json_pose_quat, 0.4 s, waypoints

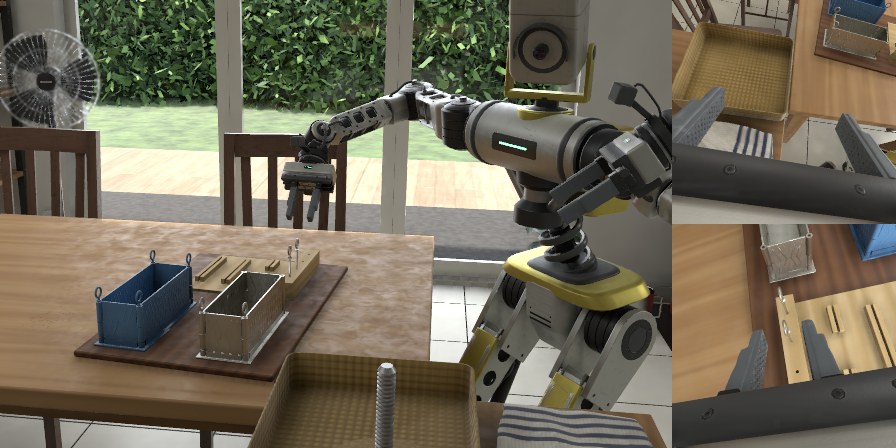R 354 -379 166, 50 54 -68, 73 -68 0, 35. L 339 357 368, 63 -48 -62, -63 -77 -4, 110. Base. Camera 1099 1088 635, -47 -83 -29, -87 49 1
{"right": {"position": [0.354, -0.379, 0.166], "rotation": [0.159, -0.838, -0.367, -0.370], "gripper": 0.035}, "left": {"position": [0.339, 0.357, 0.368], "rotation": [0.129, 0.843, -0.311, 0.419], "gripper": 0.110}, "base": [0.000, 0.000, 0.000]}

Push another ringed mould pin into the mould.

{"right": {"position": [0.342, -0.388, 0.155], "rotation": [0.160, -0.839, -0.368, -0.368]}, "left": {"position": [0.339, 0.357, 0.367]}}
